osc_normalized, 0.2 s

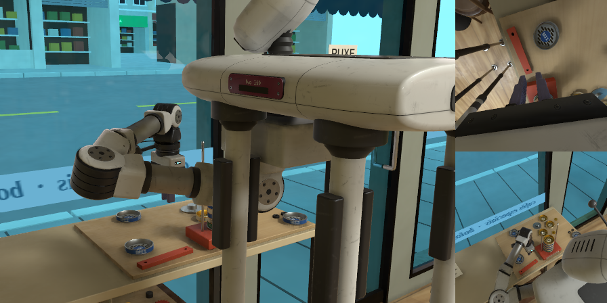R 529 70 179, 0 0 -100, 100 0 0, 20. Base. Camera -592 682 583, 79 -57 -21, -58 -81 1

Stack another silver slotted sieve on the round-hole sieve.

[0.069, 0.167, -0.221, 0.000, 0.000, 0.000, 0.64, 0.000, 0.000, 0.000]
